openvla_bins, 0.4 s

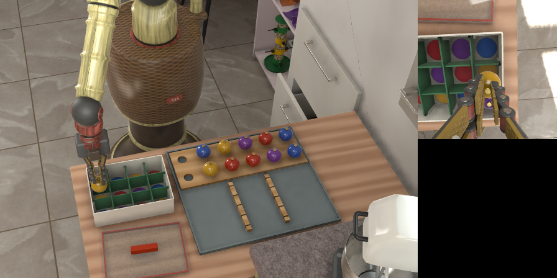R -332 114 1839, -3 68 73, -97 17 -19, 10. Base. Camera 1557, 3 -68 -73

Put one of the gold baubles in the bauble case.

127 152 154 128 128 128 14 128 128 128
